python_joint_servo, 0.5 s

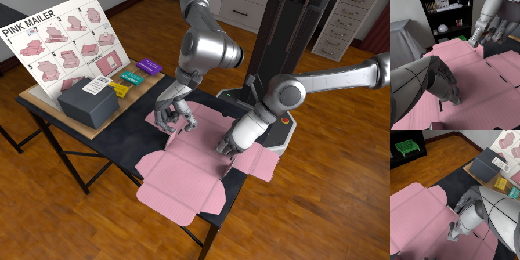R joints 44 11 -46 69 18 -89 124, 717 -62 798, 11 41 -91, 35 -87 -35, 18, tips 15 23 122, 19 68 121, 7 47 80, -11 44 71. L joints 38 31 -69 85 20 -41 86, 646 44 741, -7 -42 -90, -100 1 7, 2, tips 17 -35 118, 20 -60 119, 7 -46 79, -11 -44 70. Torso joints 780. Base. Camera 1060 160 1308, -57 -28 -78, -52 85 7
right.servo_j([0.766, 0.188, -0.805, 1.205, 0.316, -1.545, 2.165])
right.gripper.move(0.018)
right.move_thumb(0.015, 0.023, 0.122)
right.move_index(0.019, 0.068, 0.121)
right.move_middle(0.007, 0.047, 0.080)
right.move_ring(-0.011, 0.044, 0.071)
left.servo_j([0.659, 0.539, -1.204, 1.480, 0.345, -0.707, 1.498])
left.gripper.move(0.002)
left.move_thumb(0.017, -0.035, 0.118)
left.move_index(0.020, -0.060, 0.119)
left.move_middle(0.007, -0.046, 0.079)
left.move_ring(-0.011, -0.044, 0.070)
torso.move(0.780)
base.move(0.000, 0.000, 0.000)

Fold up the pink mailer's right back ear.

right.servo_j([0.771, 0.123, -0.812, 1.106, 0.322, -1.450, 2.173])
right.gripper.move(0.023)
right.move_thumb(0.016, 0.023, 0.122)
right.move_index(0.016, 0.079, 0.124)
right.move_ring(-0.011, 0.043, 0.071)
left.servo_j([0.645, 0.521, -1.208, 1.437, 0.334, -0.681, 1.495])
left.gripper.move(0.011)
left.move_thumb(0.017, -0.031, 0.122)
left.move_index(0.018, -0.070, 0.123)
left.move_middle(0.007, -0.047, 0.078)
torso.move(0.779)
base.move(0.000, 0.000, -0.001)
